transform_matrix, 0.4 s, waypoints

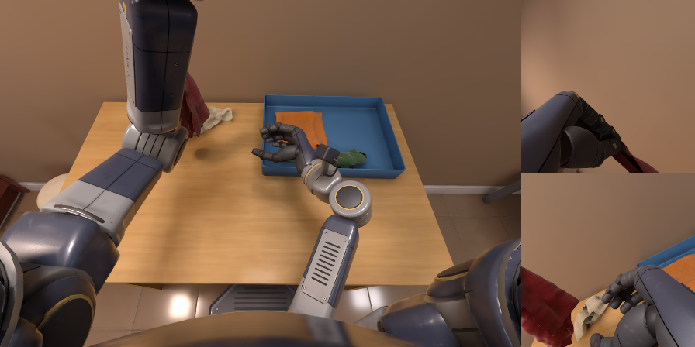R 426 -3 1102, 32 90 -31, 94 -33 0, 41, tips 15 19 124, 21 74 125, 4 75 125, -12 75 122, -28 77 109. L 525 187 1382, 55 38 -75, -61 -43 -67, 0, tips 18 -43 125, 22 -52 126, 5 -43 124, -13 -47 122, -28 -49 110. Base. Head 0 60. Camera 100 0 1522, 50 0 -87, 0 -100 0
right matrix: 0.102 0.943 0.318 0.426 0.295 -0.334 0.895 -0.003 0.950 0.003 -0.312 1.102; gripper: 0.041; thumb: 0.015 0.019 0.124; index: 0.021 0.074 0.125; middle: 0.004 0.075 0.125; ring: -0.012 0.075 0.122; little: -0.028 0.077 0.109
left matrix: 0.571 -0.612 0.547 0.525 -0.821 -0.426 0.380 0.187 0.000 -0.666 -0.746 1.382; gripper: 0.000; thumb: 0.018 -0.043 0.125; index: 0.022 -0.052 0.126; middle: 0.005 -0.043 0.124; ring: -0.013 -0.047 0.122; little: -0.028 -0.049 0.110
base: 0.000 0.000 0.000
head: 0.000 1.045

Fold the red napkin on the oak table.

right matrix: 0.097 0.944 0.316 0.425 0.296 -0.330 0.896 -0.003 0.950 0.006 -0.311 1.102; thumb: 0.014 0.019 0.124; middle: 0.004 0.076 0.125; little: -0.028 0.078 0.109
left matrix: 0.572 -0.612 0.547 0.524 -0.820 -0.427 0.381 0.188 0.001 -0.666 -0.746 1.382; thumb: 0.019 -0.072 0.110; index: 0.020 -0.033 0.118; middle: 0.005 -0.039 0.121; ring: -0.013 -0.048 0.122; little: -0.028 -0.050 0.110
